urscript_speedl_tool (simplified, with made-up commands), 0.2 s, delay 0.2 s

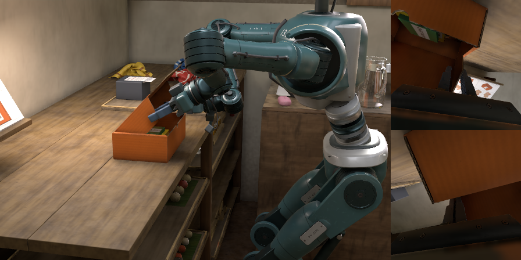R -82 441 1698, -96 13 25, -26 -7 -96, 2. L -112 418 1487, -85 51 13, -11 8 -99, 22. Base. Camera 552, 0 30 96, 100 -1 0

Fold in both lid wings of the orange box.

right: speedl(in_tool([0.002, -0.016, 0.000, -0.18, -0.02, -0.19]), a=5)
right: rq_move(255)
left: speedl(in_tool([-0.082, 0.101, -0.064, 0.37, 0.60, 0.85]), a=5)
left: rq_move(203)
set_base([0.000, 0.000, 0.00])
